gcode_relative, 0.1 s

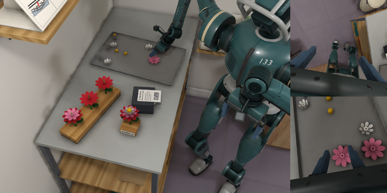R 83 -566 73, 23 -51 -83, -91 -41 0, 46. L 390 147 400, 0 0 -100, 0 -100 0, 110. Base. Camera 997 346 1197, -44 -47 -76, -73 68 0

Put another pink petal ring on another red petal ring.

T1 G91 G1 X-1.2 Y0.0 Z-5.0
